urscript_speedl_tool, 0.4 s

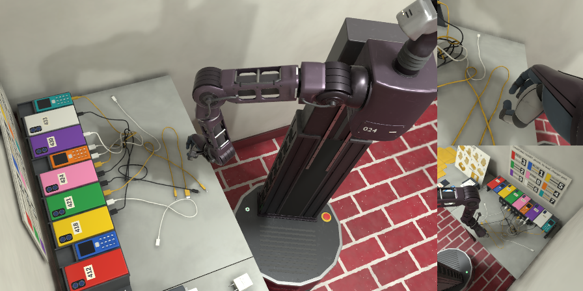R 68 1387 830, -42 91 -6, -13 0 99, 6, tips 15 26 90, 15 53 91, 6 37 62, -8 34 55, -18 33 50. Base. Camera 1450, 11 84 53, 99 -12 0

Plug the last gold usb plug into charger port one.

speedl(in_tool([0.009, -0.019, -0.009, 0.15, -0.01, -0.32]), a=5)
rq_move(205)
set_thumb([-0.002, -0.017, -0.001])
set_index([-0.002, 0.016, 0.000])
set_middle([0.000, 0.000, 0.000])
set_ring([0.000, 0.000, 0.000])
set_little([0.000, 0.000, 0.000])
set_base([0.000, 0.000, 0.000])
